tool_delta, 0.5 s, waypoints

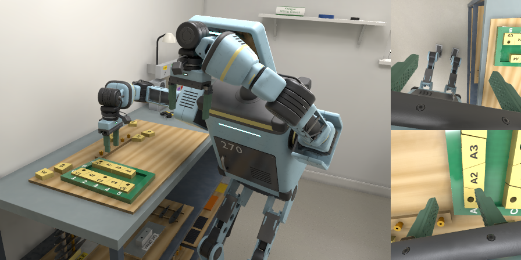R -309 566 1194, 0 100 -1, -28 -1 -96, 57. L -3 288 878, 0 100 -1, -80 0 60, 110. Base. Camera 1513, 2 37 93, 100 -6 0

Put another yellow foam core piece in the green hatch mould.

R443308517500500490500 L500500500 B500500500
